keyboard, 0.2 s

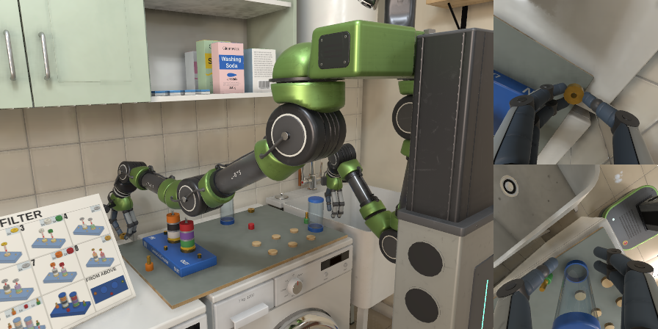R 310 461 1307, 0 100 1, 13 1 -99, 52, tips 0 -35 145, 12 34 147, -12 34 146. L -442 487 1198, 0 100 0, -89 0 45, 18, tips 0 17 145, 12 -21 147, -12 -16 146. Base. Camera 546, -1 21 98, 100 3 0

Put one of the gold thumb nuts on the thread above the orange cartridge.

L> d5 r7 s4 q1 x15
